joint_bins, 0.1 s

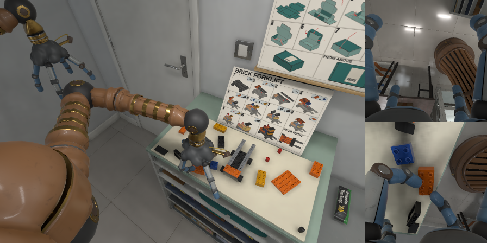R joints -8 86 103 134 102 83 -45, 320 -571 41, 0 0 -100, -13 99 0, 29, tips 0 -24 163, 146 0 158, 0 24 163, -145 0 159. L joints 3 104 -85 63 -80 101 -28, 745 -120 335, 0 0 -100, 0 -100 0, 195, tips 0 110 179, 110 0 179, 0 -110 179, -110 0 179. Torso joints 307. Base. Camera -73 -448 748, 69 -14 -71, -29 -95 -9

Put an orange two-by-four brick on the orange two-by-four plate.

128 127 129 128 129 128 128 37 128 128 128 128 128 128 128 128 128 128 128 128 128 128 128 128 128 128 128 255 128 128 128 128 128 128 128 128 128 128 128 128 128 128 128 128
